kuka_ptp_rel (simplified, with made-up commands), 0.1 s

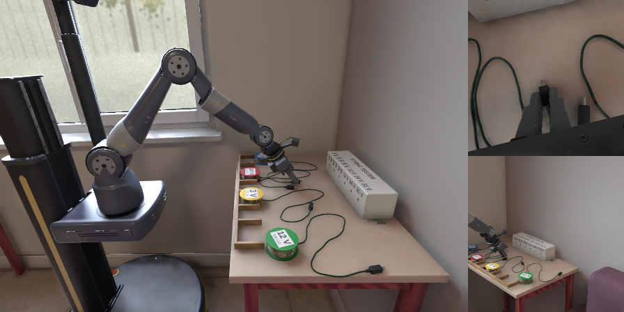R joints -11 49 80 -8 17 10, 675 111 18, 56 7 -82, 12 -99 0, 12. Torso joints 380. Base. Camera 491 -678 444, -5 92 -38, 100 3 -5

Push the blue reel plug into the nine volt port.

PTP_REL {A1 0.32, A2 -0.14, A3 -0.67, A4 0.91, A5 0.77, A6 -1.16}
GRIP(0.4)
